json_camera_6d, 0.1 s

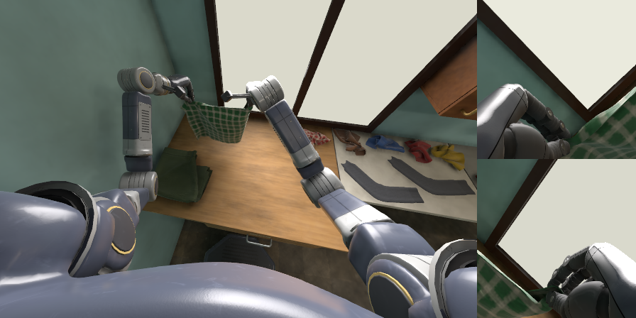R 48 -213 630, -1 28 96, -5 -96 28, 0, tips 17 51 122, 21 65 124, 3 60 125, -13 59 122, -28 61 109. L -201 -247 655, 10 30 95, -38 89 -24, 0, tips 16 -41 125, 22 -53 126, 6 -50 125, -13 -47 122, -28 -49 109. Base. Head 8 58. Camera 1557, 0 -53 -85
{"right": {"position": [0.048, -0.213, 0.630], "rotation": [-0.999, 0.042, -0.025, -0.047, -0.960, 0.276], "gripper": 0.000, "thumb": [0.017, 0.051, 0.122], "index": [0.021, 0.065, 0.124], "middle": [0.003, 0.060, 0.125], "ring": [-0.013, 0.059, 0.122], "little": [-0.028, 0.061, 0.109]}, "left": {"position": [-0.201, -0.247, 0.655], "rotation": [0.922, 0.332, -0.201, -0.375, 0.895, -0.242], "gripper": 0.000, "thumb": [0.016, -0.041, 0.125], "index": [0.022, -0.053, 0.126], "middle": [0.006, -0.050, 0.125], "ring": [-0.013, -0.047, 0.122], "little": [-0.028, -0.049, 0.109]}, "base": [0.000, 0.000, 0.000], "head": [0.139, 1.011]}

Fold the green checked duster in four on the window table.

{"right": {"position": [0.068, -0.216, 0.607], "rotation": [-0.999, 0.029, -0.021, -0.033, -0.968, 0.248], "gripper": 0.000, "thumb": [0.020, 0.079, 0.104], "index": [0.021, 0.050, 0.119], "middle": [0.004, 0.049, 0.120], "ring": [-0.013, 0.059, 0.122], "little": [-0.028, 0.061, 0.109]}, "left": {"position": [-0.188, -0.254, 0.631], "rotation": [0.925, 0.323, -0.199, -0.363, 0.907, -0.214], "gripper": 0.000, "thumb": [0.020, -0.078, 0.104], "index": [0.019, -0.030, 0.115], "middle": [0.005, -0.040, 0.120], "ring": [-0.013, -0.047, 0.122], "little": [-0.028, -0.050, 0.109]}, "base": [0.000, 0.000, 0.000], "head": [0.137, 1.011]}
